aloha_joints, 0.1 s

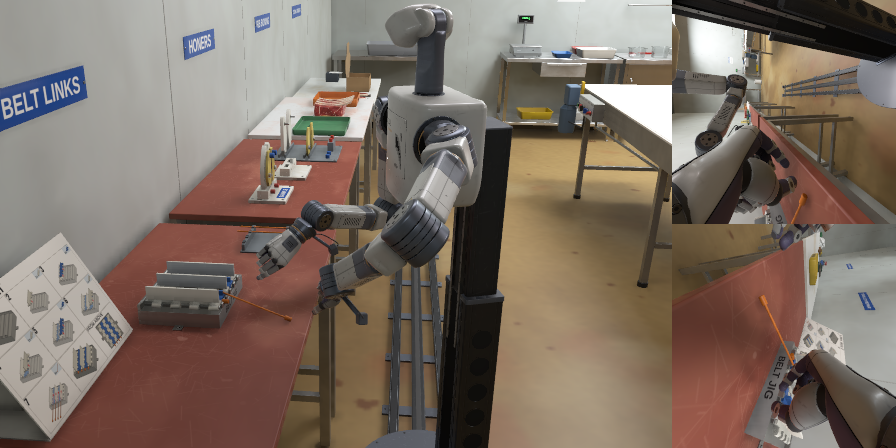R joints -7 14 -29 119 -4 -51 -46, 475 -89 71, 66 -31 -69, 42 91 -1, 6, tips 15 31 124, 15 62 125, 6 43 74, -10 40 66, -21 39 59. L joints 71 59 -122 116 -41 18 25, 351 114 58, 47 -49 -73, 72 69 0, 5, tips 16 -32 125, 15 -61 125, 6 -43 74, -10 -40 66, -21 -39 59. Torso joints 878. Base. Camera 610 1558 848, -19 -91 -36, -98 20 0
[1.244, 1.033, -2.124, 2.025, -0.714, 0.317, 0.441, 0.05, 0.016, -0.032, 0.125, 0.015, -0.061, 0.125, 0.006, -0.043, 0.074, -0.010, -0.040, 0.066, -0.021, -0.039, 0.059, -0.118, 0.237, -0.500, 2.079, -0.068, -0.894, -0.800, 0.07, 0.015, 0.031, 0.124, 0.015, 0.062, 0.125, 0.006, 0.043, 0.074, -0.010, 0.040, 0.066, -0.021, 0.039, 0.059, 0.878, 0.000, 0.000, 0.000]

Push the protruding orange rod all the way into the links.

[1.246, 1.031, -2.126, 2.025, -0.714, 0.316, 0.444, 0.05, 0.016, -0.032, 0.124, 0.015, -0.061, 0.125, 0.006, -0.043, 0.074, -0.010, -0.040, 0.066, -0.021, -0.039, 0.060, -0.032, 0.166, -0.657, 1.980, -0.276, -0.911, -0.633, 0.07, 0.015, 0.031, 0.124, 0.015, 0.062, 0.125, 0.006, 0.043, 0.074, -0.010, 0.040, 0.066, -0.022, 0.039, 0.059, 0.877, 0.000, 0.000, 0.000]
